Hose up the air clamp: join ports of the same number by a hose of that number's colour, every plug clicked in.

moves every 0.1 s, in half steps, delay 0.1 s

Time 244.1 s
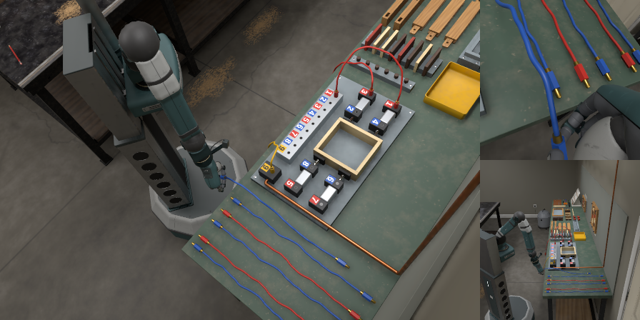C560 R433810406523589538493541409003t518534606i518558609m507545563e407669433

R524396480494488499500
R522398481494486501500
R522398479492484501500
R522396478492484501500
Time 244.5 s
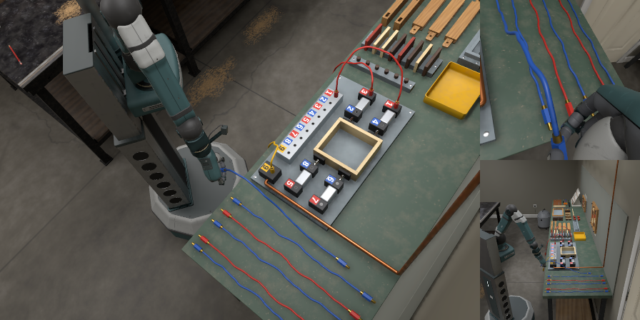C560 R438787401520591536502536407003t518534606i518558609m507545563e399656448

R522398478492484501500
R522398478492484501500
R522398478492482501500
R520398477491482503500
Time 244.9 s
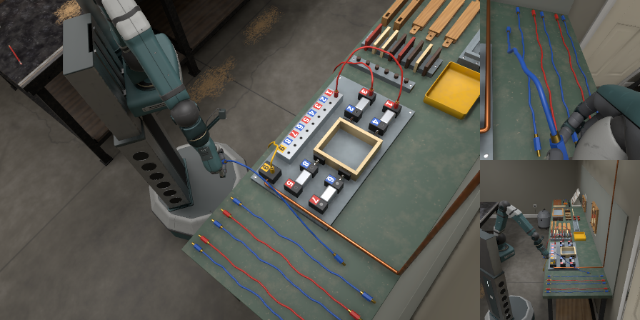C560 R442764396515594532514530405003t519534607i518558609m507545563e392649461

R520396477491484503500
R522396479490484500500
R522398479490484500500
R517402483491484503500
